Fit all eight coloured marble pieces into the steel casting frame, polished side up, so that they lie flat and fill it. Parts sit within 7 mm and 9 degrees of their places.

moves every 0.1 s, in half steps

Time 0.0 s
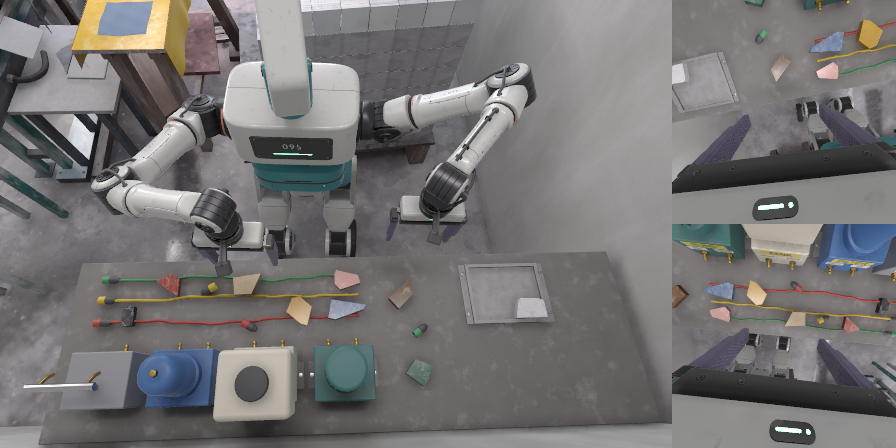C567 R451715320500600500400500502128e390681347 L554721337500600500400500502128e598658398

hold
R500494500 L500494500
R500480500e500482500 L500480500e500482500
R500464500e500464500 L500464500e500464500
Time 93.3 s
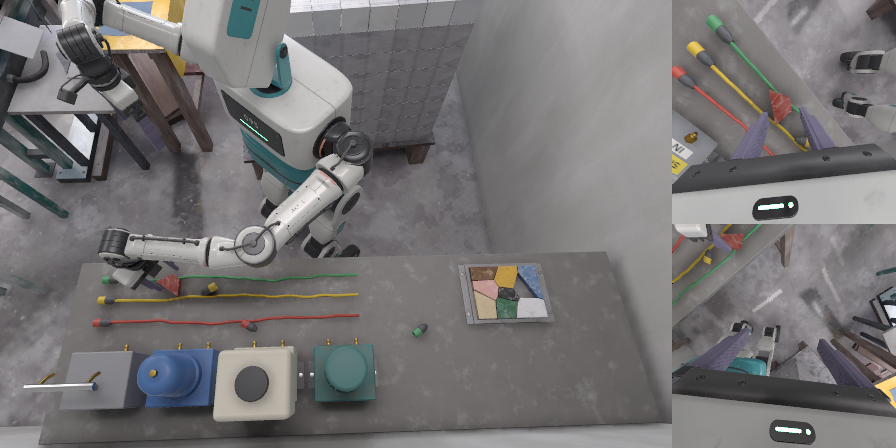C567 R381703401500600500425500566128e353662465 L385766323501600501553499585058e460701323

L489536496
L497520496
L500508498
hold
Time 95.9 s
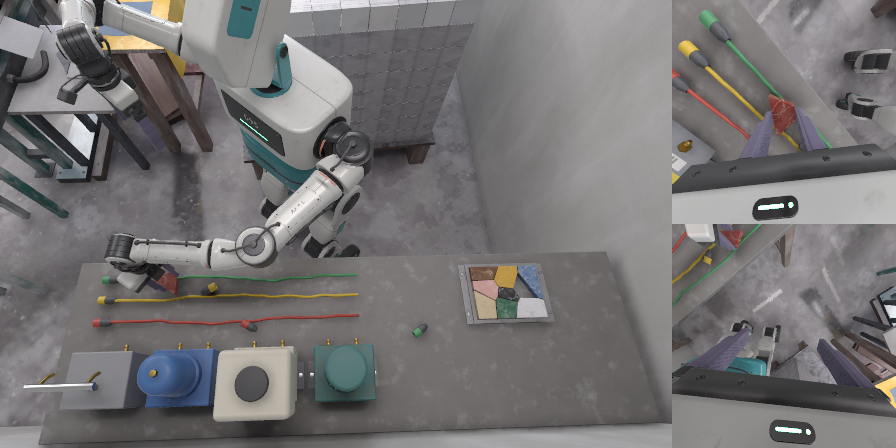C567 R382703401500600500425500566128e353662465 L385771322500600500554500584041e460703323

L500484500
L500492500
hold
hold
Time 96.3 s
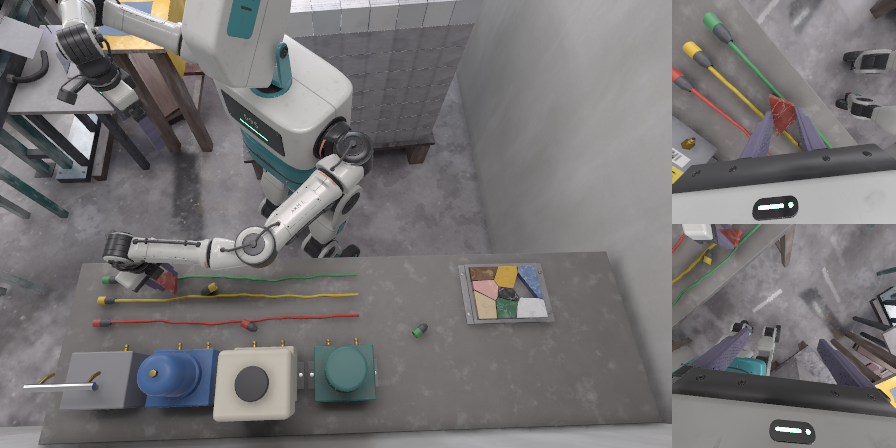C567 R382703401500600500425500566128e353662465 L385770322500600500554500584041e460702323

L508494498500498500500
L520484498500494500500
L548470495500486500500
L578460491500476500500
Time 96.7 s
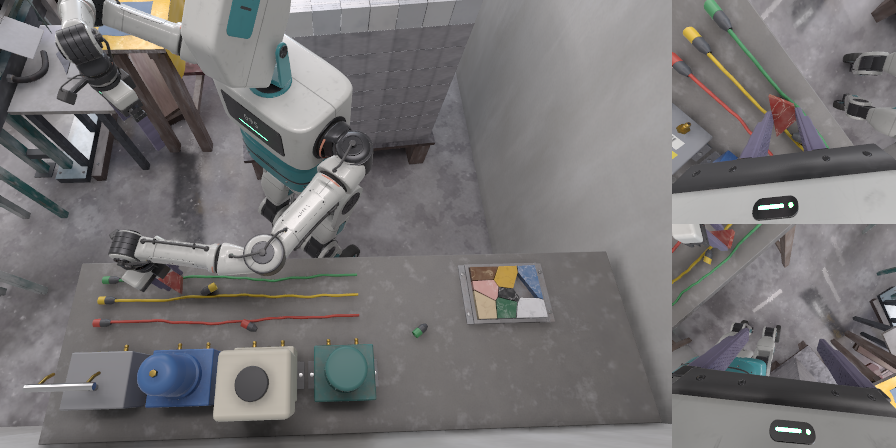C567 R381703401500600500425500566128e353662465 L390766322500600499549501587041e465702318

L604462488502470500500e597490434
L620472487502466498500
L626484488502462498500
L626496490504462497500
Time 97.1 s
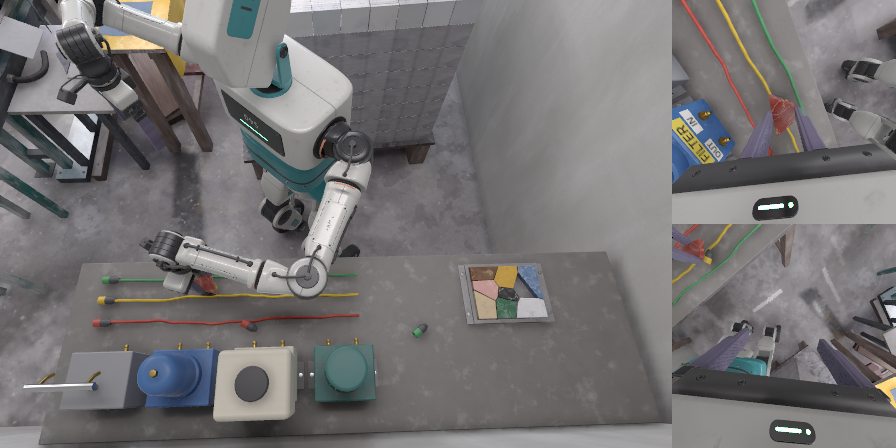C567 R381703401500600500425500566128e353662465 L417760318499600499522501598041e488701305

L628500490504462497500
L629500492502462498500
L627500492502464498500
L627500492502464498500
